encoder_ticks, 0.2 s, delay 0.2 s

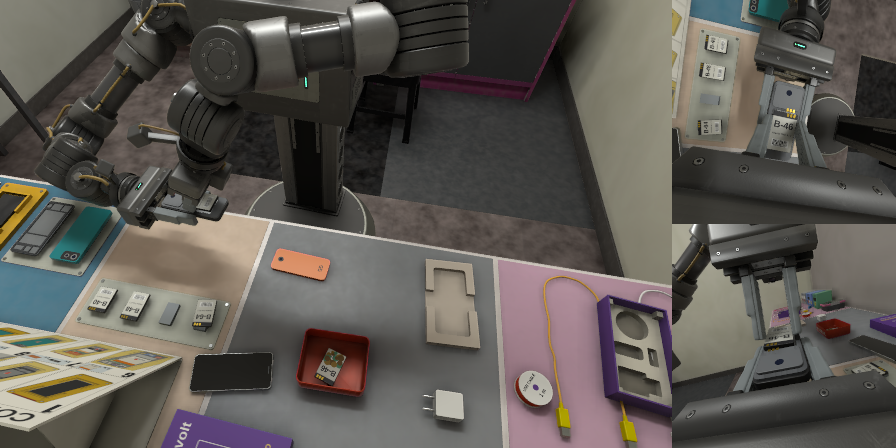R joints 47 34 -40 111 -41 18 -115, 497 -20 126, 2 100 1, 100 -2 0, 47. L joints 124 13 -107 97 -50 35 -82, 497 -14 158, -6 -39 -92, -100 2 6, 33. Torso joints 551. Base. Camera 864 323 670, -58 -14 -80, -24 97 1
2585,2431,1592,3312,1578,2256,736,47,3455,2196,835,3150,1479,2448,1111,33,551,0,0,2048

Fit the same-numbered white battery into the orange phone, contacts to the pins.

2585,2431,1592,3313,1578,2256,736,39,3445,2200,837,3159,1490,2421,1112,26,551,0,0,2048
